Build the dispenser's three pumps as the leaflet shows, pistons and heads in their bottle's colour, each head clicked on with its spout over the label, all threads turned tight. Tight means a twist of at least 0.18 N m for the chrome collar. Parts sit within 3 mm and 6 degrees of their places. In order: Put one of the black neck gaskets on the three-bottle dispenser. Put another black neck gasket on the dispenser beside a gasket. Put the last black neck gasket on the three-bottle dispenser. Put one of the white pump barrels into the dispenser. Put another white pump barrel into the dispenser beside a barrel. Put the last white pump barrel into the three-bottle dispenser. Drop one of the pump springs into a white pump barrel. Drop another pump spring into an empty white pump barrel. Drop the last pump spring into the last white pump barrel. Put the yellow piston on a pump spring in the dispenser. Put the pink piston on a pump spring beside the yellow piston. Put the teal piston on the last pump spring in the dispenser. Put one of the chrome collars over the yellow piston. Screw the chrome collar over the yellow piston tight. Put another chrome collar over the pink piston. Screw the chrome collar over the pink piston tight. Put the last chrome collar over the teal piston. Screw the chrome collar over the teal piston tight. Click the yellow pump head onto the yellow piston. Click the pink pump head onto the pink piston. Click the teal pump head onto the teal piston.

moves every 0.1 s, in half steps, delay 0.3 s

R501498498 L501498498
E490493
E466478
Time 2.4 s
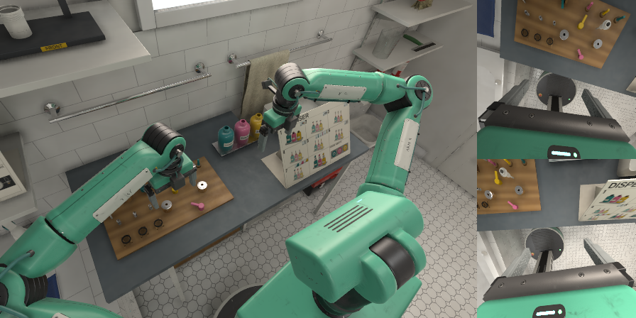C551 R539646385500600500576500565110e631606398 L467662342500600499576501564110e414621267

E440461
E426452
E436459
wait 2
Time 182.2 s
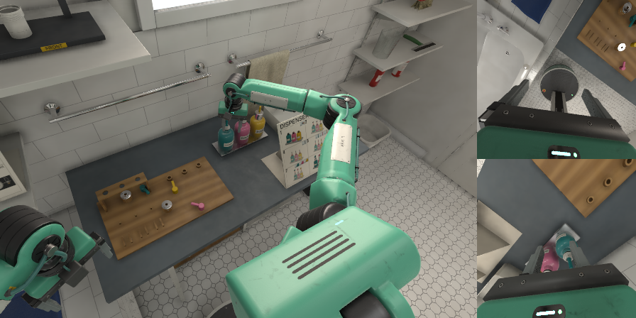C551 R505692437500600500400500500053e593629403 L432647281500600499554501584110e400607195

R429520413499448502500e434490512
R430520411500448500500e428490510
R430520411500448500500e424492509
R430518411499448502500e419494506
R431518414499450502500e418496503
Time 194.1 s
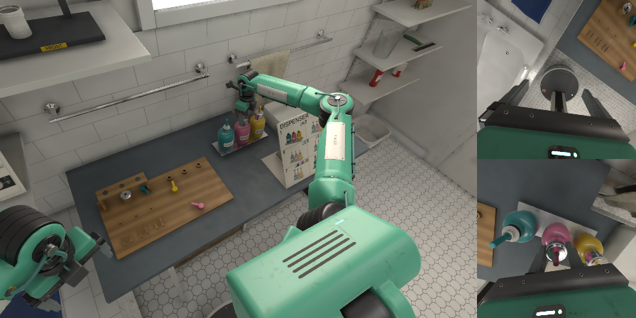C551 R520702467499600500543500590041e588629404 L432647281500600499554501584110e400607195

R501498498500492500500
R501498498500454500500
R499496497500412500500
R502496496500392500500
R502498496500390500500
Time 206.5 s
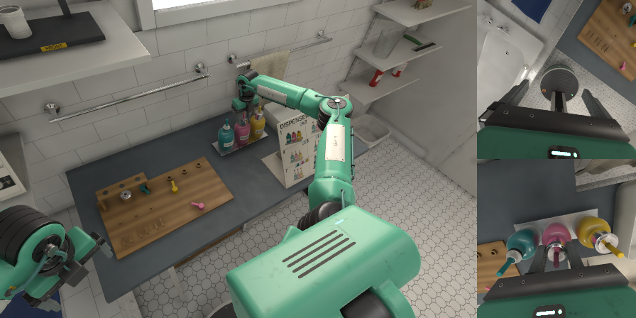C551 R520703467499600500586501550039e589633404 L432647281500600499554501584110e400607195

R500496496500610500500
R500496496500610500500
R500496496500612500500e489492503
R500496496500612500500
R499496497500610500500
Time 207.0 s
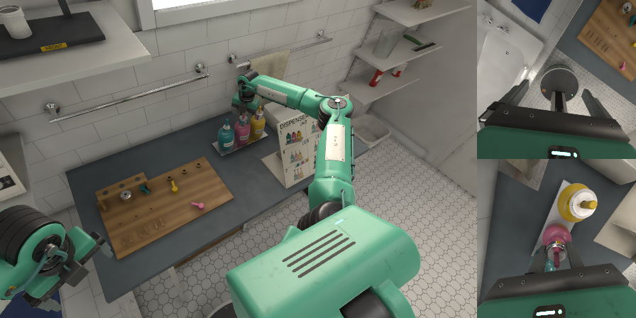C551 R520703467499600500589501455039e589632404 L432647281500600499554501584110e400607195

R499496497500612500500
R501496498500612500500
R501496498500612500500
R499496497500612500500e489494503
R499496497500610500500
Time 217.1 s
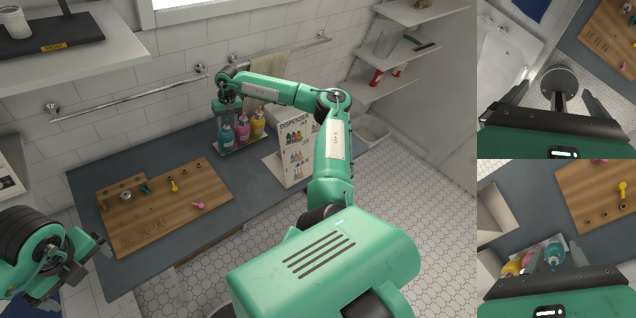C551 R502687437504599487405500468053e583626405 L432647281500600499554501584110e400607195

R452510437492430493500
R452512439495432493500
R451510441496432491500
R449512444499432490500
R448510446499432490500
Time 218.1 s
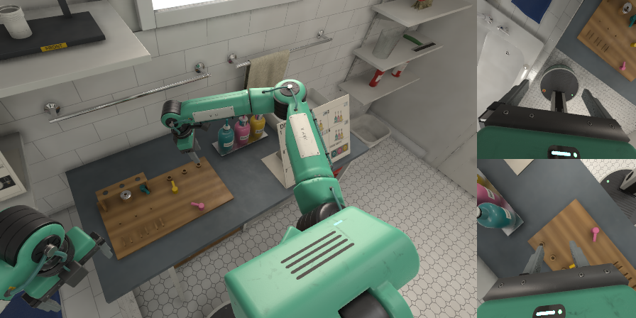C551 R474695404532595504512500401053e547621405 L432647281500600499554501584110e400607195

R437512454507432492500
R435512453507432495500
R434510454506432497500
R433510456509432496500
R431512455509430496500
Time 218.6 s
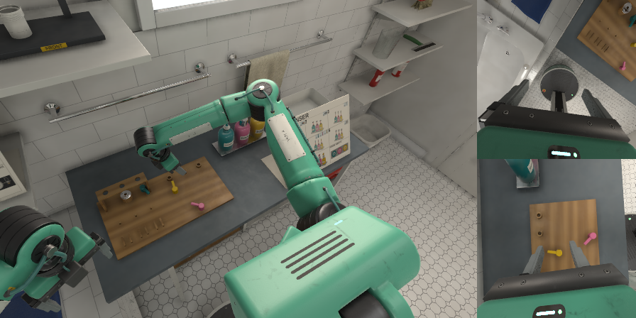C551 R457698391530591528570500428053e527619400 L432647281500600499554501584110e400607195

R429512454510430499500e448496469
R428512456509432500500e451494468
R426512457509432500500
R422518459510432503500
R419528464509432505500
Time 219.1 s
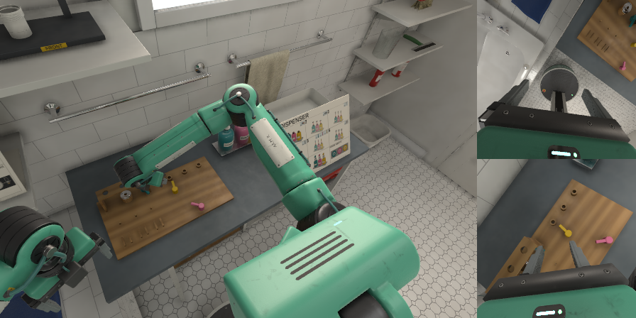C551 R438702379508587548599500485053e511619392 L432647281500600499554501584110e400607195

R420548483507440504500
R428564502505454503500
R452564517503474504500
R473550524501490503500
R490526518
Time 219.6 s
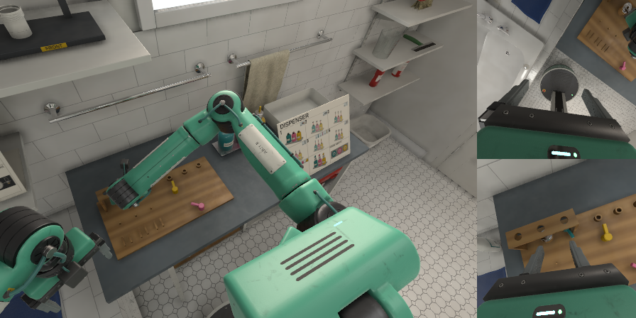C551 R417710369475583550589500545053e502622386 L432647281500600499554501584110e400607195

hold
hold
hold
hold
hold
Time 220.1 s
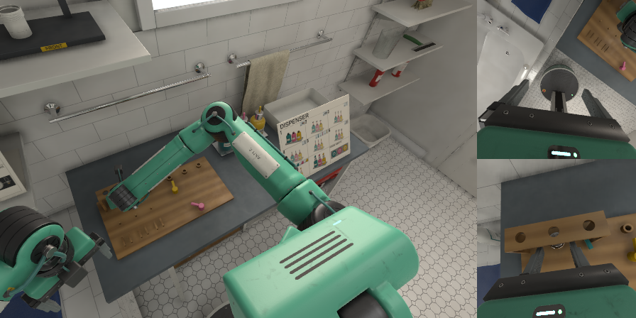C551 R409721373468582548583500555053e499629384 L432647281500600499554501584110e400607195

R501500503
R503500504
hold
hold
hold
R497512505500498500500
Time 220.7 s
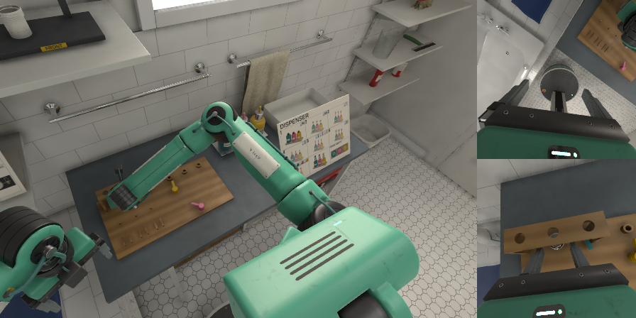C551 R409721373468582548583501555053e499629385 L432647281500600499554501584110e400607195

R493524512
R490532518
R489532519
R490528518
R493522512
R496510507
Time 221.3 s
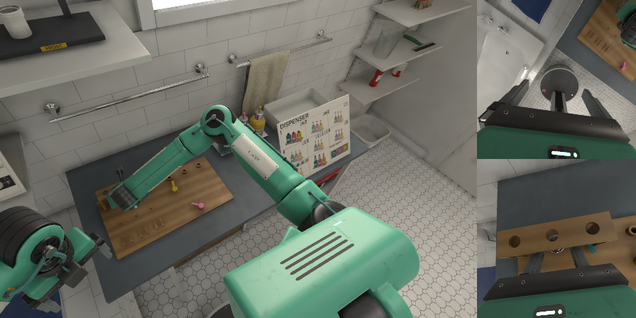C551 R408725376468582548583500556053e498632384 L432647281500600499554501584110e400607195

hold
hold
R503498499500500500460
R503498499500500500460
R501498498500500500460
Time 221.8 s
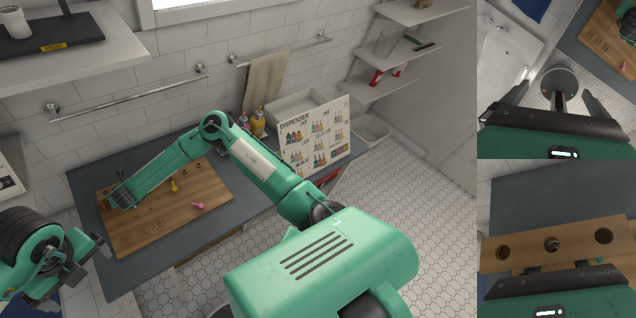C551 R406730379468582548583501556053e497636383 L432647281500600499554501584110e400607195

R501498498500500500490
R503498499500500500490
R503498499500500500490
hold
hold
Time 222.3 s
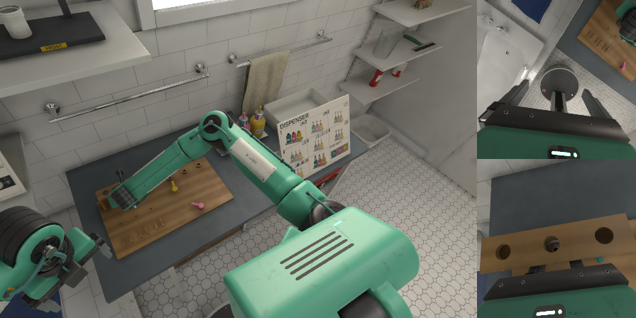C551 R406730378468582548583500556039e497636383 L432647281500600499554501584110e400607195

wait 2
R502494501
R504492497
R518488480
R532484463
R538468460
R540452465
R547436489e531450519
R556426519500500500500
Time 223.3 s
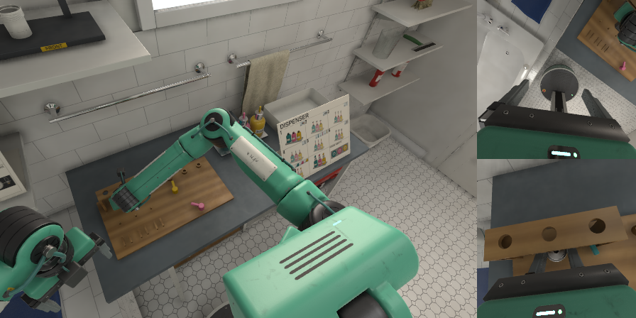C551 R409728375468582548583500556039e498634384 L432647281500600499554501584110e400607195

R571436541
R586454552
R592464557
R591466559e605492546
R587466562e613508544
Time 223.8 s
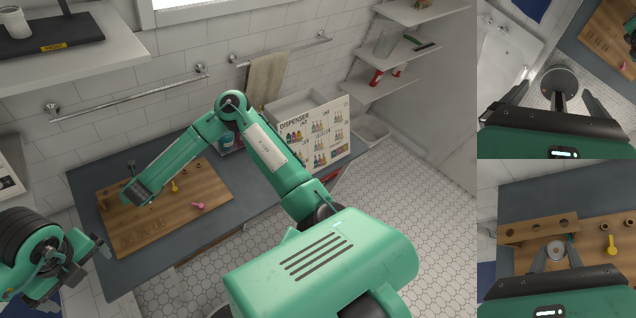C551 R423713375467582548583501556039e510622392 L432647281500600499554500584110e400607195

R584466563
R583466564
R582464566e613508519
R581466568e618524515
R579466571
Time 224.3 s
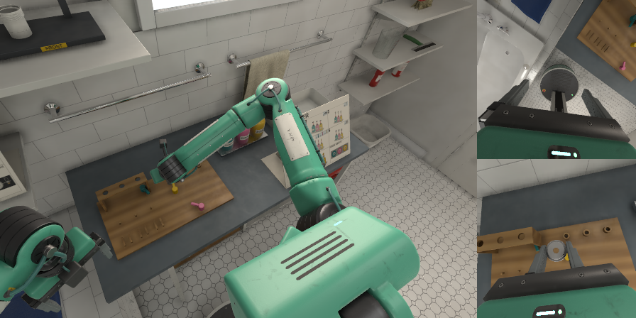C551 R446704391467582547583501556039e540619404 L432647281500600499554501584110e400607195

R576466574
R573464575
R570464575
R568464579
R566466580
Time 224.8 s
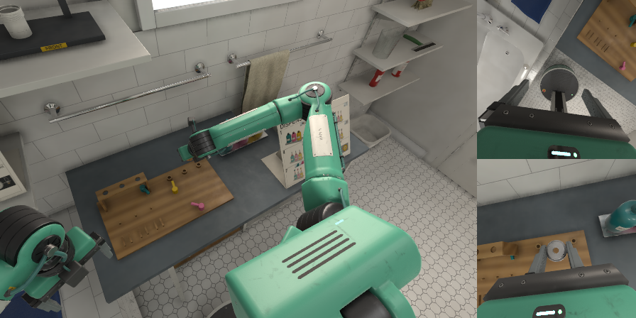C551 R467695411467582548583501556039e572623406 L432647281500600499554501584110e400607195

R565464581
R562464582
R558466585
R557466587
R553472582
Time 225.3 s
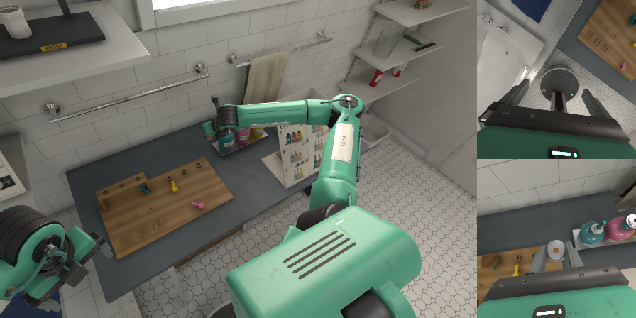C551 R485686432467582548583501556039e596629402 L432647281500600499554501584110e400607195

R541500559
R523524533
R509522512
R502506501
hold
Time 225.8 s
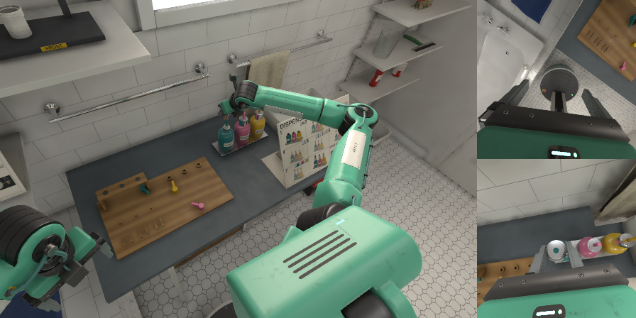C551 R499680454467581548583501556039e606634398 L432647281500600499554501584110e400607195

hold
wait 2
R500496496
R498496495
hold
hold
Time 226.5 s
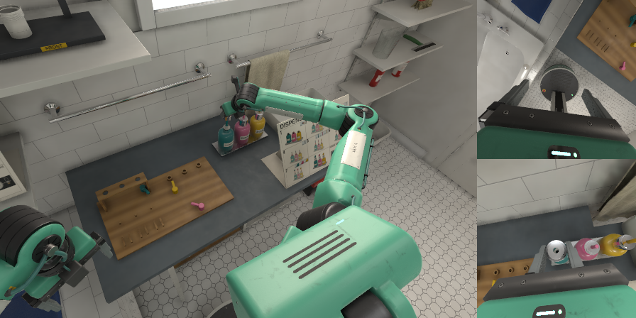C551 R500683456467581548583501556039e607634398 L432647281500600499554501584110e400607195

hold
R500518496
R501538494
R502544496
R501540498
R501534498500502500500
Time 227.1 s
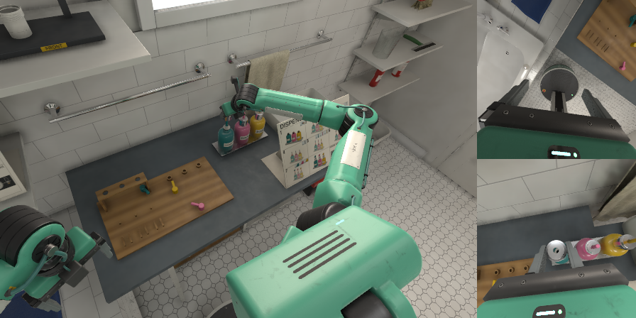C551 R500685456467581548583501556039e606634398 L432647281500600499554501584110e400607195

R501528498500508500500
R501520498500514500500
R501512498502520501500
R502508496502524501500
R502510496500524500500
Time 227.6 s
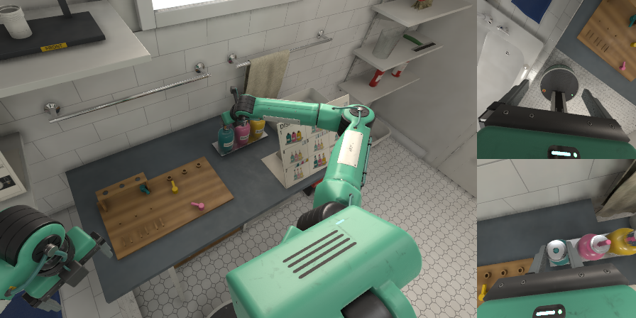C551 R500696456468581549584501554039e605635398 L432647281500600499554501584110e400607195

R504512497498524499500
R504516497497524501500
R502516496
R500512496497506501500
R500498496
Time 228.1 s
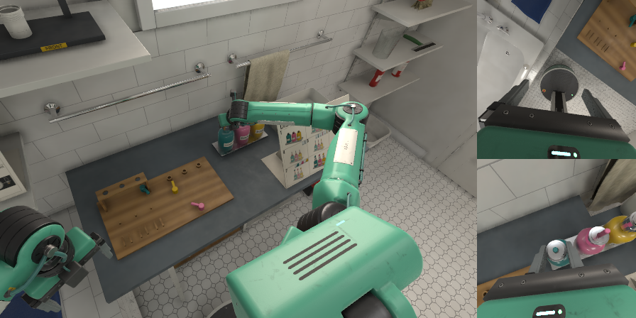C551 R500698456479580556593500536039e600634401 L432647281500600499554501584110e400607195

hold
R500496496500498500515
hold
R500494496500500500500
Re493488501
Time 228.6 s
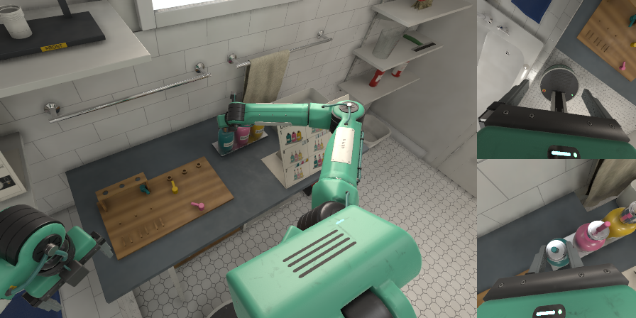C551 R501700456483581556596500529039e598634401 L432647281500600499554501584110e400607195

R501496498498500499500
R501494498487500495500
R502494496471500491500
R501488494455500486500
R502484492445498483494
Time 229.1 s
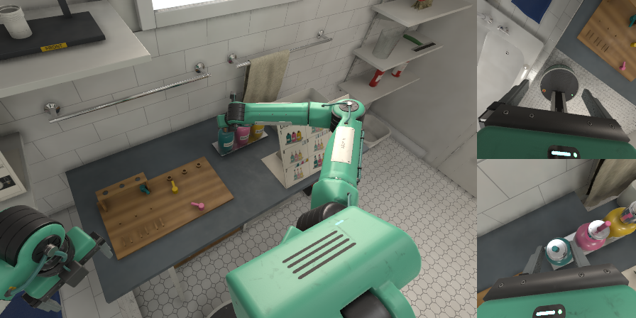C551 R501700456483582555596500529054e598632401 L432647281500600499554501584110e400607195

R500484491443492482500
R500488491448482483500
R500496491465462485500
R501506494482450490500
R502516496493456496500
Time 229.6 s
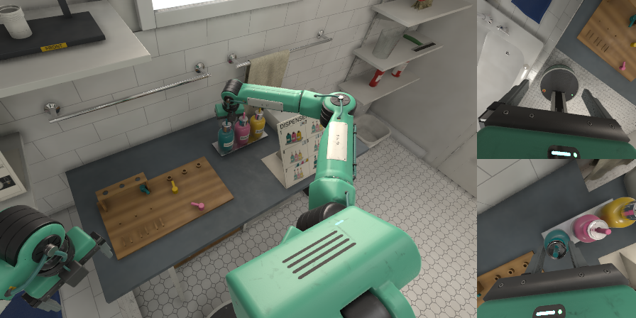C551 R501698455494598518595500532048e588628404 L432647281500600499554501584110e400607195

R502522496498470499486
R502514496502484501500
hold
hold
R500504496500500500493
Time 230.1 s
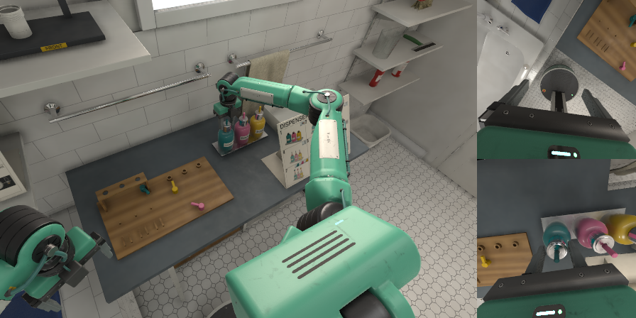C551 R501701455500600500579500562040e580628406 L432647281500600499554501584110e400607195

R500504496500500500504
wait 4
R500504496500546500500
R500504496500590500500e493496501
R500504496500610500500
R500504496500612500500
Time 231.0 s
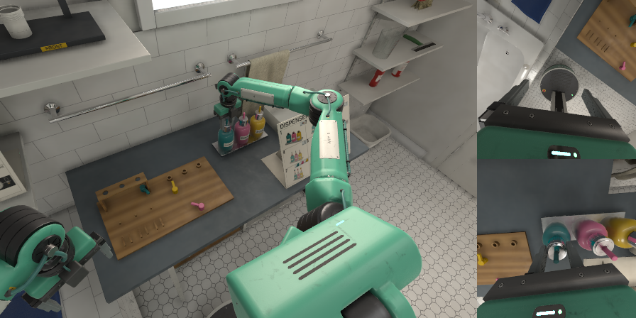C551 R501701455499600500579500562039e580628406 L432647281500600499554501584110e400607195

R499504497500612500500
R499504497500610500500e490496501
R499504497500610500500
R499504497500612500500
R499504497500612500500e493496501
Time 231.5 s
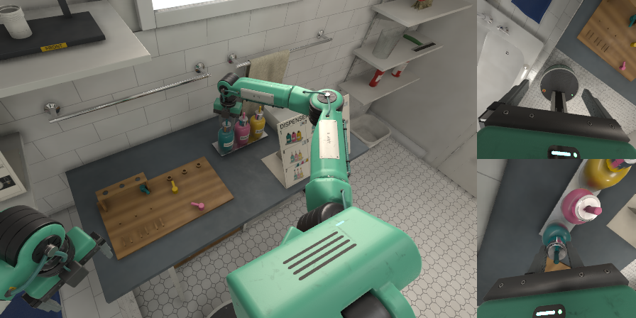C551 R501701455499600500595501468039e580628406 L432647281500600499554501584110e400607195

R497504496500612500500
R497504496500612500500
R497504496500612500500e493498501
R496504498502612501500
R498504499502610501500
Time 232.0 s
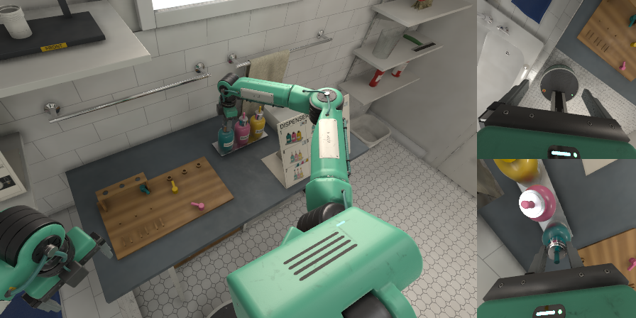C551 R501701454500600500523500403039e579627406 L432647281500600499554501584110e400607195

R498504499502610501500
R498504499502612501500
R498504499502612501500
R498504499502612501500
R498504499502612501500
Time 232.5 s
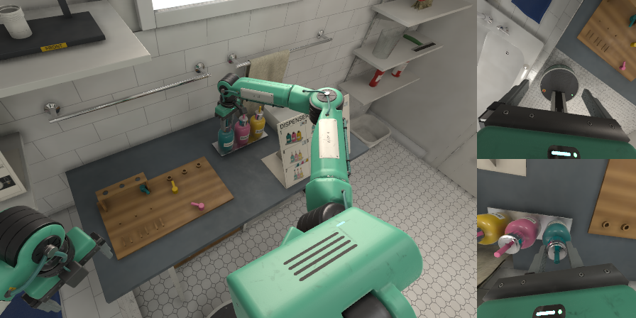C551 R501701454500600500430500429039e579627406 L432647281500600499554501584110e400607195

R498504499500612500500
R498504499500612500500
R498504499503610499500e490494501
R500504500501610498500
R500504500500612500500
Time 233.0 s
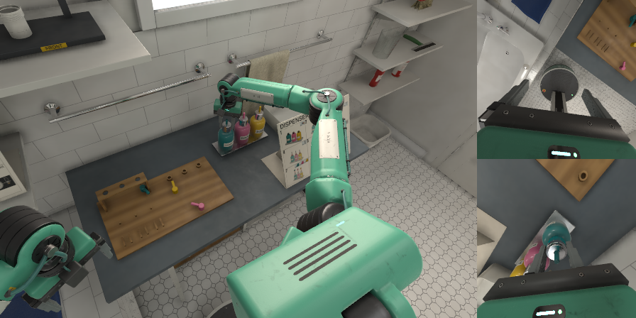C551 R501701454499600499402499522039e579627406 L432647281500600499554501584110e400607195

R500504500500612500500
R501504498500612500500
R501504498500612500500
R501504498500604500500
R501504498500566500500
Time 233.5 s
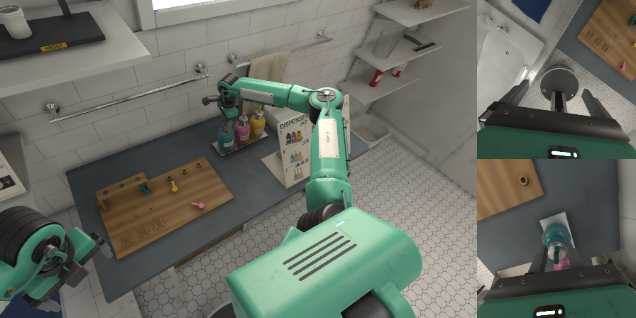C551 R501701454499600500466500594039e579626406 L432647281500600499554501584110e400607195

R501504498500526500500
hold
hold
R501498498500500500500
hold
